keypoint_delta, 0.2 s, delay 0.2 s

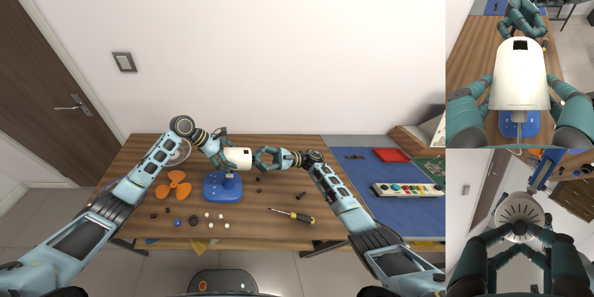R 124 437 357, -100 -8 -3, -2 51 -86, 16, tips 19 -16 129, 19 16 130, -19 5 126, -19 -4 126. L 29 448 368, 71 70 -1, -2 0 -100, 77, tips 19 46 130, 19 -47 131, -19 -48 131, -19 48 131. Base. Head 0 47. Camera 681, 0 73 68, 100 0 0

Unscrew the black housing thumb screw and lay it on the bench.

R501507496498517459500523524t499533478i499454460m500466469r500533469 L500502501499501515499501484t499467496i503548489m503548489r503454490 B500500500
